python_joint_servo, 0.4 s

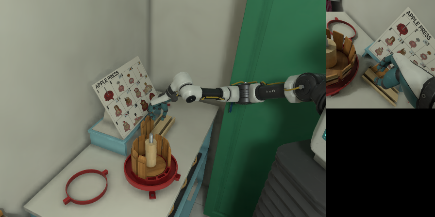R joints 8 57 100 36 -74 38, 465 -539 1055, -1 0 -100, 88 -48 -1, 26, tips 15 26 125, 24 67 126, 7 68 125, -10 40 67, -21 39 59. Torso joints 452. Base. Camera 729 379 1727, -25 -80 -55, -96 28 3
arm.servo_j([0.139, 0.998, 1.746, 0.633, -1.290, 0.664])
arm.gripper.move(0.026)
arm.move_thumb(0.015, 0.026, 0.125)
arm.move_index(0.024, 0.067, 0.126)
arm.move_middle(0.007, 0.068, 0.125)
arm.move_ring(-0.010, 0.040, 0.067)
arm.move_little(-0.021, 0.039, 0.059)
torso.move(0.452)
base.move(0.000, 0.000, 0.000)

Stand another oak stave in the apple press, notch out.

arm.servo_j([0.275, 0.962, 1.356, 0.610, -1.149, 0.525])
arm.move_ring(-0.011, 0.040, 0.067)
